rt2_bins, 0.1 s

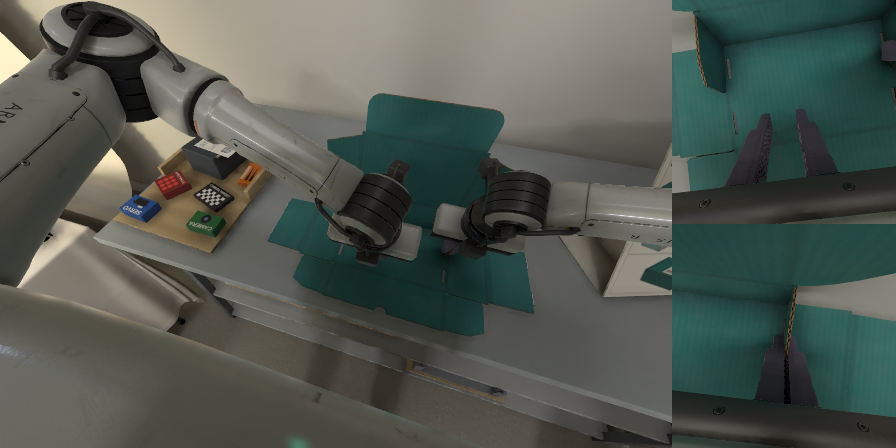R 498 -123 23, 37 -1 -93, -2 -100 0, 2. L 427 32 45, 40 -1 -92, -2 -100 0, 30. Base. Head 17 52. Camera 139 22 488, 59 18 -79, 29 -96 0

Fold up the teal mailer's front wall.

0 128 128 128 128 128 128 255 110 127 128 128 132 130 255 128 128 128 128 128
